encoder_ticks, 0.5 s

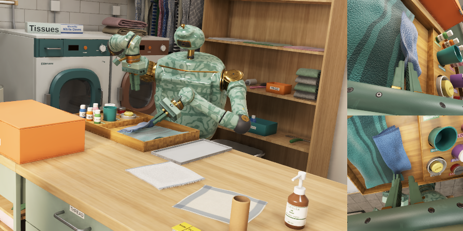R joints 134 20 -109 66 -94 123 -154, 561 -130 208, -15 8 -98, -42 -91 -1, 16. L joints 66 23 -65 125 53 -85 101, 505 -47 50, 59 -58 -55, -35 -81 47, 6. Torso joints 227. Base. Camera 2406 607 545, -93 -28 -22, -30 95 8
3573,2274,812,2800,982,3443,300,16,2802,2311,1312,3465,2645,1078,3195,6,227,0,0,2048

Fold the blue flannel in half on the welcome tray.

3573,2274,812,2801,982,3442,301,16,2878,2342,1333,3393,2951,1095,3097,6,227,0,0,2048
